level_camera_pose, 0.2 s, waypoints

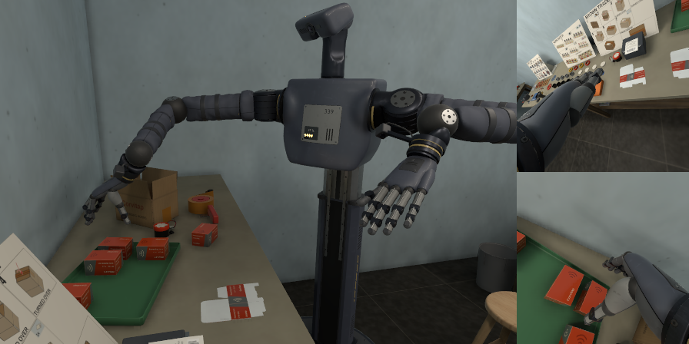R -434 384 927, 1 100 0, -100 1 2, 96, tips 15 -10 124, 21 102 125, 4 104 126, -13 104 122, -27 99 105. L 260 258 611, -4 100 -4, 72 5 69, 29, tips 56 -104 74, 27 -144 97, 5 -153 102, -17 -145 97, -40 -124 84. Base. Camera 1320, 0 25 97, 100 -1 0
R392596482501600500400501502096t500500500i500500500m500500500r500500500l500500500 L565565403496600496572505569029t500500500i500500500m500500500r500500500l500500500 B500500500

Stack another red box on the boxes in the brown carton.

R392603470501600500400501496096t500501500i500501500l499503498 L565565403496600497572505569031m500499499l500500501 B500500501
